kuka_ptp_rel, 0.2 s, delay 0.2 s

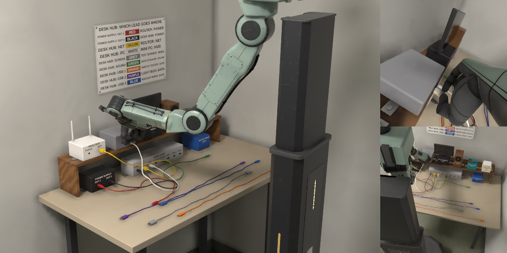R joints -15 25 74 -42 -98 106, 674 8 956, 23 -5 -97, -5 -100 4, 0, tips 22 43 129, 24 69 131, 8 54 75, -14 51 67. Torso joints 789. Base. Camera -827 1601 1760, 56 -76 -32, -80 -59 0

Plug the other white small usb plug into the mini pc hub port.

PTP_REL {A1 0.14, A2 0.49, A3 -0.88, A4 0.05, A5 0.36, A6 0.13}
GRIP(0.6)
